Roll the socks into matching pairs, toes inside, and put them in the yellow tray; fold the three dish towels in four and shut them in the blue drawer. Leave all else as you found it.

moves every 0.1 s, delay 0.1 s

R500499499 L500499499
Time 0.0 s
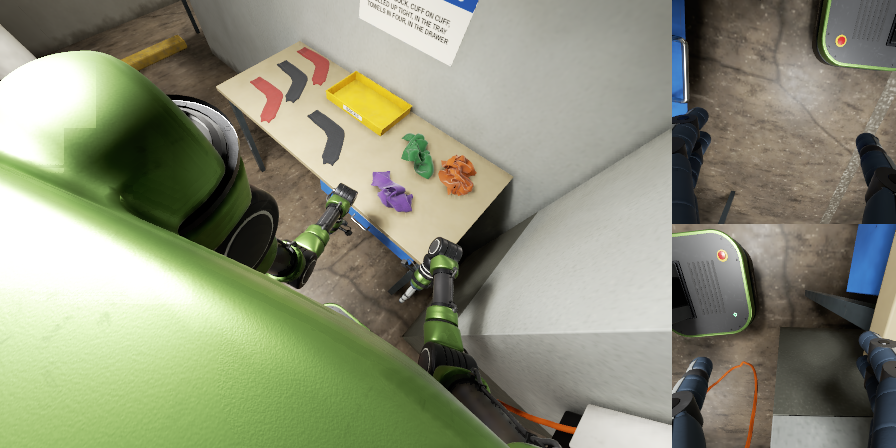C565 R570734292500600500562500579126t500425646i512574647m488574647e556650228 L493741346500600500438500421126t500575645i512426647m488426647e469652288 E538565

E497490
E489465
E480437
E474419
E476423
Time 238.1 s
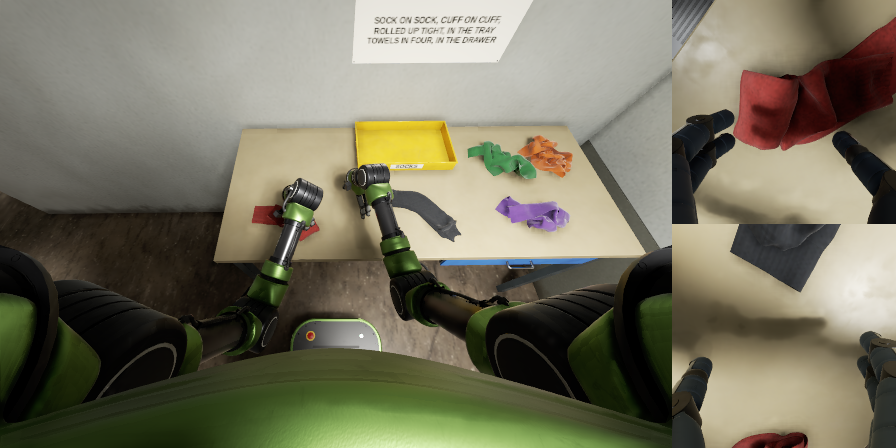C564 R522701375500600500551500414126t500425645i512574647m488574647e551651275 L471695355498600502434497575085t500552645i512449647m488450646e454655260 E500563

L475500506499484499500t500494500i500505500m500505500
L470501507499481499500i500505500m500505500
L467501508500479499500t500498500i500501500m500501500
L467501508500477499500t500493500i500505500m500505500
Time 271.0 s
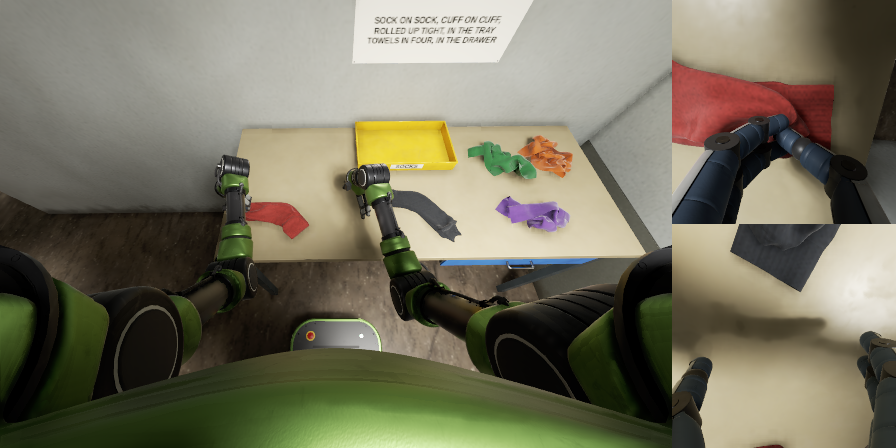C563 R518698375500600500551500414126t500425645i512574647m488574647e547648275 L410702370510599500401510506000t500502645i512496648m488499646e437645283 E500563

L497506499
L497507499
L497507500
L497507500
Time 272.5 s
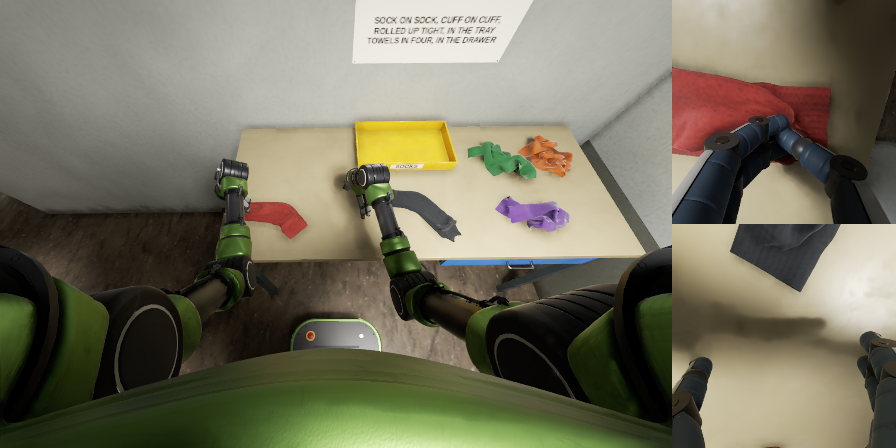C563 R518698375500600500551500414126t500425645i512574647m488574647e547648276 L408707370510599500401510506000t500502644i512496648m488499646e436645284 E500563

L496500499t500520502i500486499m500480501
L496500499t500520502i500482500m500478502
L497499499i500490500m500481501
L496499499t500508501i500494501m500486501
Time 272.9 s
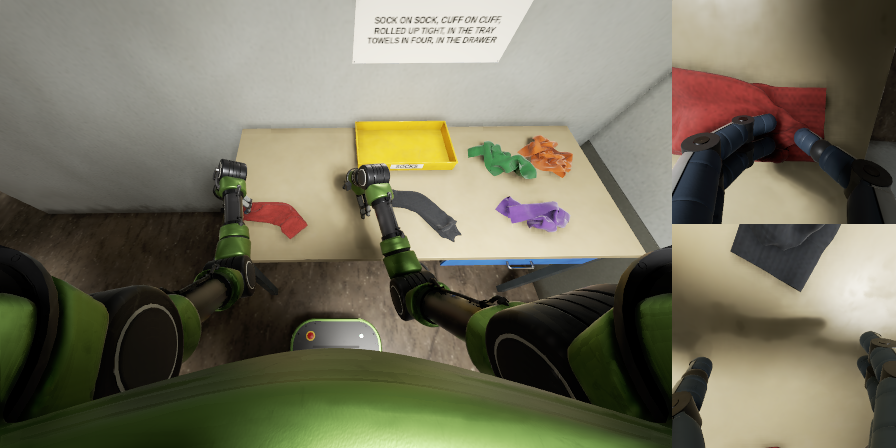C563 R518698375500600500551500414126t500425645i512574647m488574647e547648275 L407707370510599500401510506020t500520645i512483646m488482646e436644284 E500563

L496499499m500491500
L496500500t500502500m500496500
L496500500t500493498i500505499m500507499
L496500499t500485495i500511496m500515497
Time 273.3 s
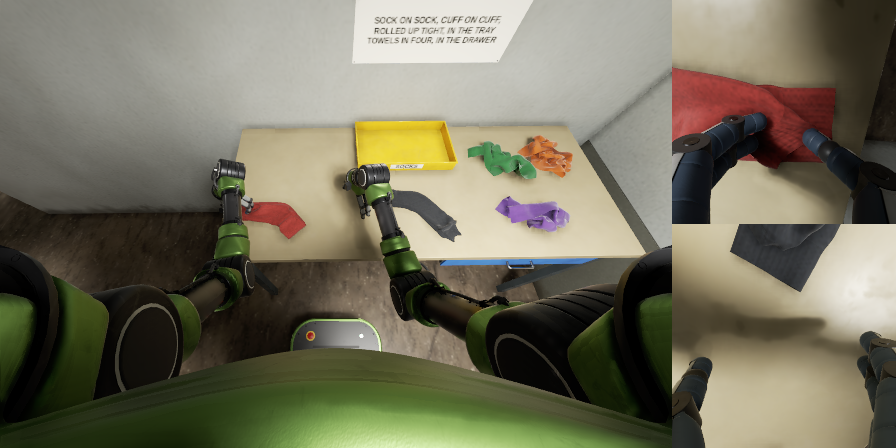C563 R518698375500600500551500414126t500425645i512574647m488574647e547648275 L406707370510599500401510506035t500526645i512477647m488469646e436644285 E500563

L497499499t500479492i500517494m500521495
L498499499t500484494i500513496m500515496
Lt500495499i500505499m500507499
Lt500503504i500500502m500500502
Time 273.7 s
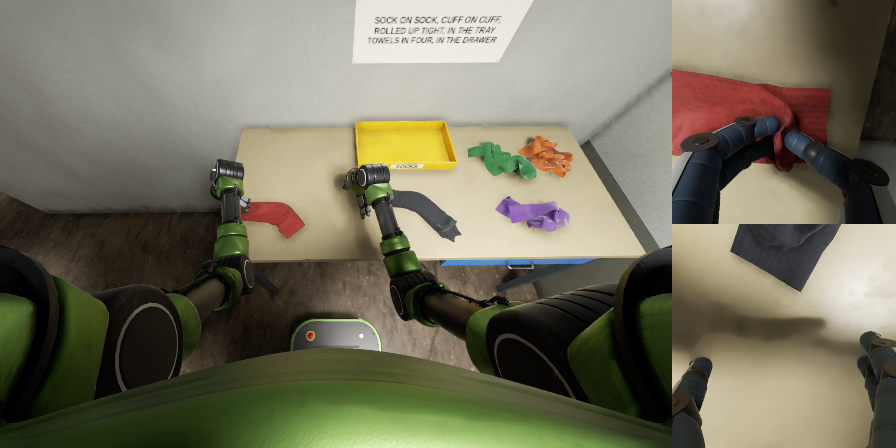C563 R518698375500600500551500414126t500425645i512574647m488574647e547648275 L405707370510599500401510506001t500507639i512490642m488487643e435644285 E500563

Lt500506505i500497503m500497503
Lm500497502
Lt500503502
Lt500502501i500499501m500498501
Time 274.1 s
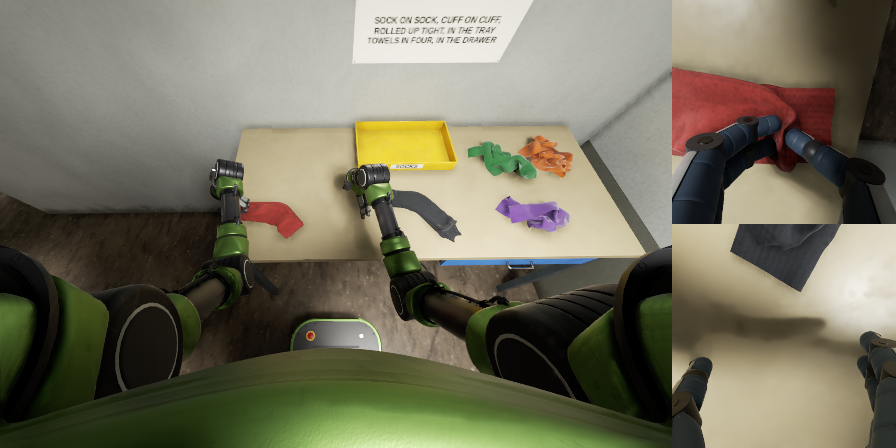C563 R518698375500600500551500414126t500425645i512574647m488574647e547648275 L404707370510599500401510506008t500512644i512488646m488485645e435644285 E500563

Lt500502501i500499501
Lt500503501i500499501
Li500499501m500499501
Lt500502501
Li500499500m500499501
L500497499t500503501i500498500m500498500
L500494499t500507501i500493500m500494500
L500490499t500513501i500488500m500490500
L500485499t500513500i500487500m500490500
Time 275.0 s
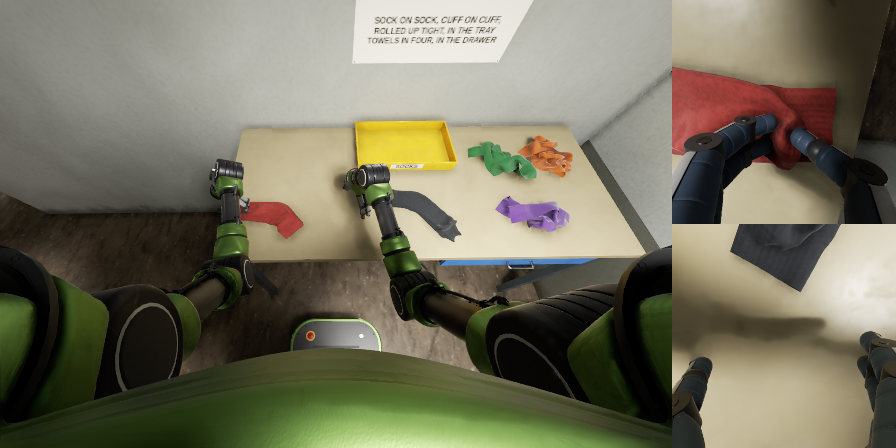C563 R518698375500600500551500414126t500425645i512574647m488574647e547648275 L404707370510599500401510506015t500516645i512485646m488482646e435644285 E500563

L501482499t500509500i500491500
L501480499500501500500
L504480498500503501500
L508481496500506502500
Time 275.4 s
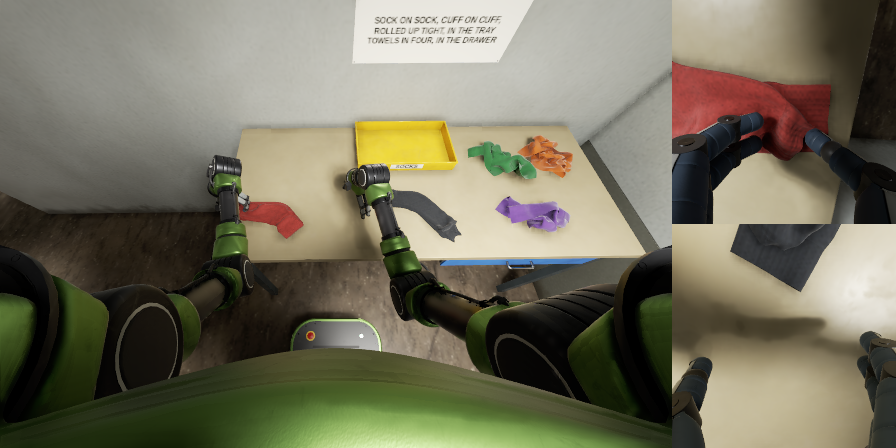C563 R518698375500600500551500414126t500425645i512574647m488574647e547648275 L404702370510599500401510506038t500528645i512473646m488473646e435644284 E500563

L515482492500509502500
L523482488500510503500
L532482484501511503500
L540483481501512504500
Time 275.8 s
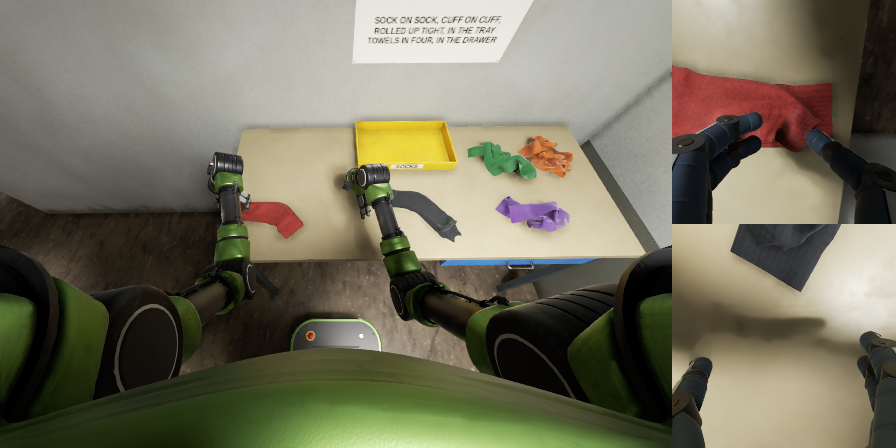C563 R518698375500600500551500414126t500425645i512574647m488574647e547648275 L409696368507600499401508515039t500528645i512473646m488473646e438646280 E500563

L545485479501512503500
L549486478501512503500
L550488478501512503500
L551490478500512503500
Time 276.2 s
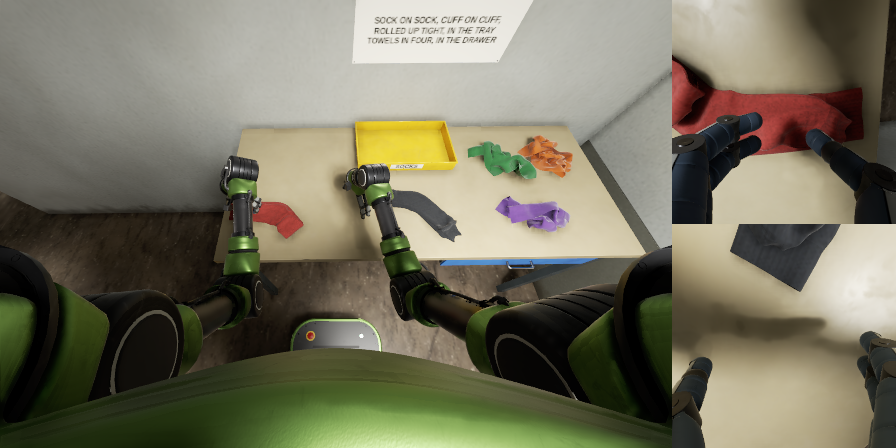C563 R518698375500600500551500414126t500425645i512574647m488574647e547648275 L420692363504600500403504526039t500528645i512473646m488473646e442649273 E500563

L550493480500512503500
L547496483501513503500
L545499485501514503500
L543501486501515502500
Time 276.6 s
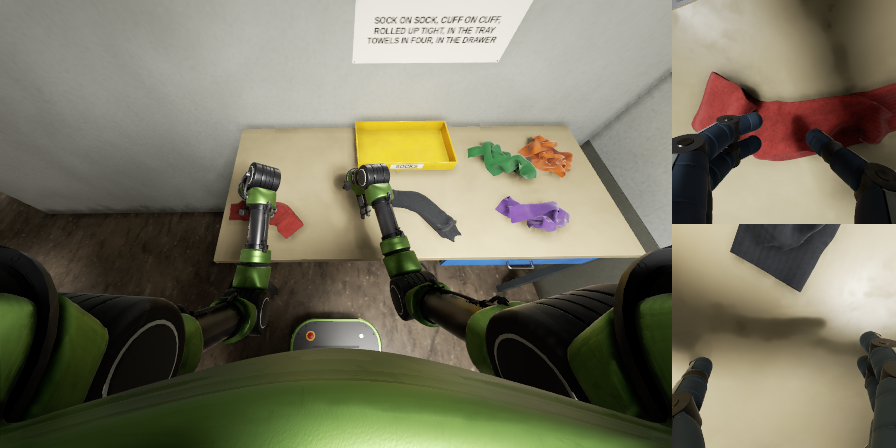C563 R518698375500600500551500414126t500425645i512574647m488574647e547648276 L436689357500600500407500538039t500528645i512473646m488473646e446651266 E500563

L542503487501516502500
L542504488501517502500
L541506489502517502500
L540508490502516502500
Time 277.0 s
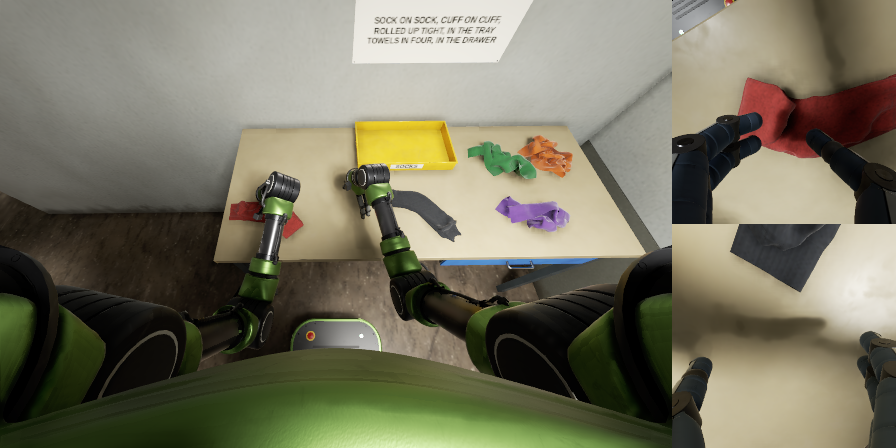C563 R517698375500600500551500414126t500425645i512574647m488574647e547648276 L449690353497600501415497553039t500528645i512473646m488473646e448652260 E500563

L536509491502514501500
L530508492501511501500
L522506495501508501500
hold
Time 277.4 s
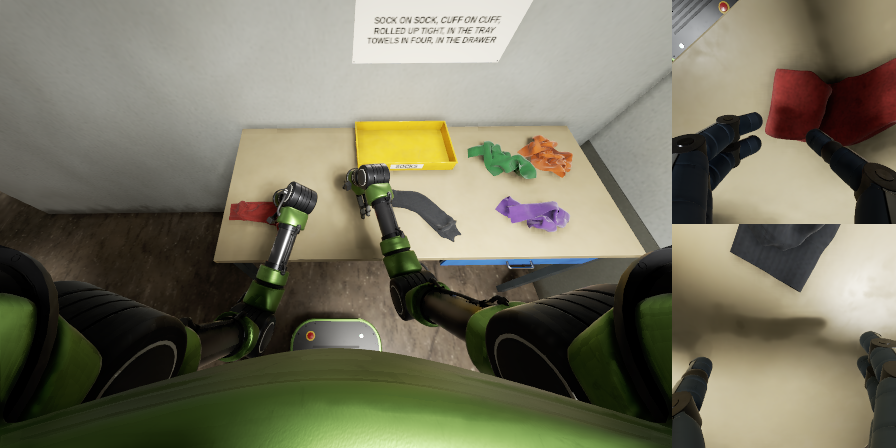C564 R522701375500600500551500414126t500425645i512574647m488574647e551651275 L465695351496600504425494566039t500528645i512473646m488473646e452656257 E500563

L506501498500502500500
hold
hold
hold
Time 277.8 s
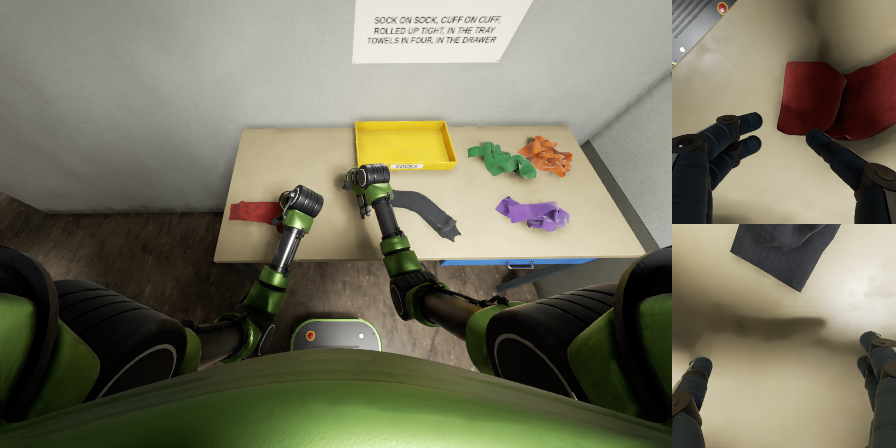C564 R522701375500600500551500414126t500425645i512574647m488574647e551651275 L468696350495600504428494569039t500528645i512473646m488473646e452656256 E500563

L498501498
L497503498501500501500
L494506497501501501500
L493507496502501502500
L492508496502501502500
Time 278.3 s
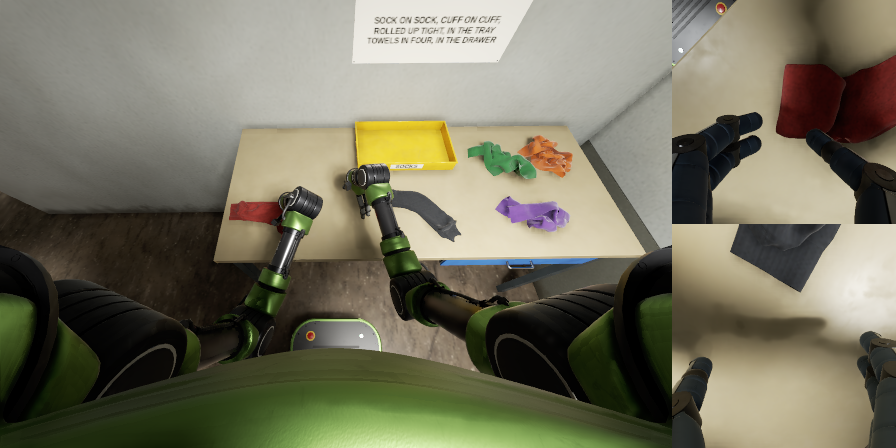C564 R522701375500600500551500414126t500425645i512574647m488574647e551651275 L467697350495600505428493569039t500528645i512473646m488473646e452656255 E500563

L491509496502501502500
L492508496502501502500
L494507496
L496504498
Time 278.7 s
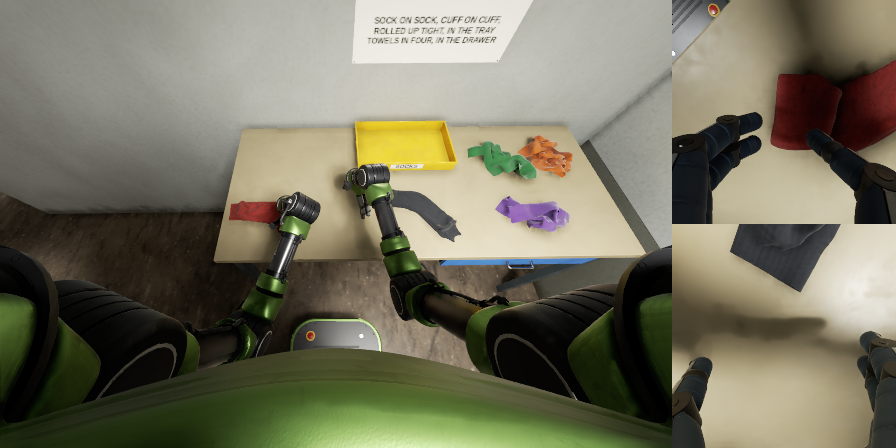C564 R522701375500600500551500414126t500425645i512574647m488574647e551651275 L464700349493599507429490570039t500528645i512473646m488473646e451656253 E500563

hold
L499500499
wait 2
L500504499
L500508499
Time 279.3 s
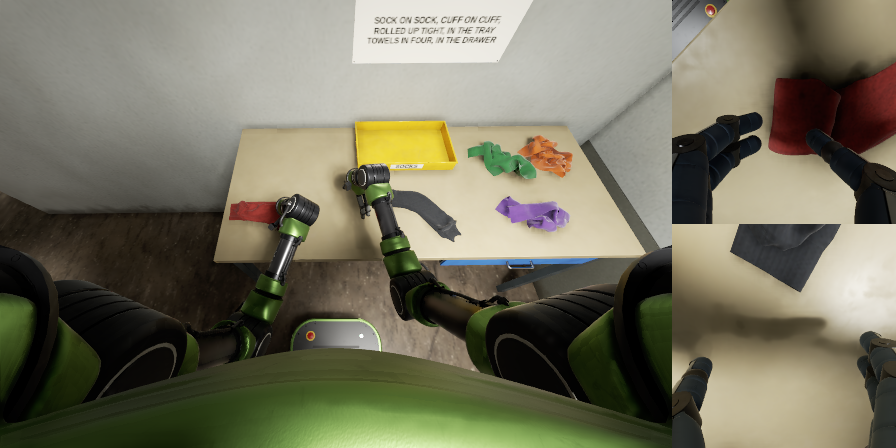C564 R522701375500600500551500414126t500425645i512574647m488574647e551651275 L464701349492599507429489570039t500528645i512473646m488473646e451656252 E500563

L500512499
L500513499501500500500
L500514499
L500514499
